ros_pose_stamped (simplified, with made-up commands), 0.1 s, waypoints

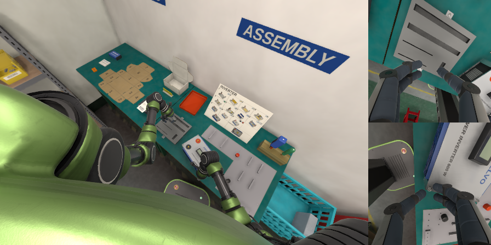R 270 -34 85, 14 -6 -99, 97 -18 15, 13, tips 0 -16 145, 12 15 147, -12 14 147. L 517 307 149, 0 -1 -100, 5 -100 1, 30, tips 0 24 146, 12 -23 146, -12 -23 146. Base. Camera 94 25 1015, 45 18 -87, 36 -93 0
right_pose: {position: {x: 0.2704, y: -0.0343, z: 0.0853}, orientation: {x: 0.768, y: 0.635, z: 0.037, w: 0.067}}
right_gripper: {position: 0.0131}
right_thumb: {thumb_x: 0.0000, thumb_y: -0.0156, thumb_z: 0.1452}
right_index: {index_x: 0.0115, index_y: 0.0148, index_z: 0.1468}
right_middle: {middle_x: -0.0115, middle_y: 0.0143, middle_z: 0.1466}
left_pose: {position: {x: 0.5167, y: 0.3067, z: 0.1489}, orientation: {x: 1.000, y: 0.027, z: -0.002, w: 0.004}}
left_gripper: {position: 0.0301}
left_thumb: {thumb_x: 0.0000, thumb_y: 0.0245, thumb_z: 0.1459}
left_index: {index_x: 0.0115, index_y: -0.0228, index_z: 0.1465}
left_middle: {middle_x: -0.0115, middle_y: -0.0227, middle_z: 0.1464}
base: {forward: 0.0000, left: 0.0000, turn_left: 0.000}

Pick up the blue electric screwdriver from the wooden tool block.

right_pose: {position: {x: 0.2797, y: -0.0447, z: 0.1017}, orientation: {x: 0.768, y: 0.636, z: 0.035, w: 0.068}}
right_gripper: {position: 0.0401}
right_thumb: {thumb_x: 0.0000, thumb_y: -0.0326, thumb_z: 0.1452}
right_index: {index_x: 0.0115, index_y: 0.0308, index_z: 0.1468}
right_middle: {middle_x: -0.0115, middle_y: 0.0313, middle_z: 0.1466}
left_pose: {position: {x: 0.5168, y: 0.3065, z: 0.1489}, orientation: {x: 1.000, y: 0.025, z: -0.002, w: 0.003}}
left_gripper: {position: 0.0304}
left_thumb: {thumb_x: 0.0000, thumb_y: 0.0248, thumb_z: 0.1454}
left_index: {index_x: 0.0115, index_y: -0.0232, index_z: 0.1466}
left_middle: {middle_x: -0.0115, middle_y: -0.0231, middle_z: 0.1465}
base: {forward: -0.0003, left: 0.0003, turn_left: 0.000}
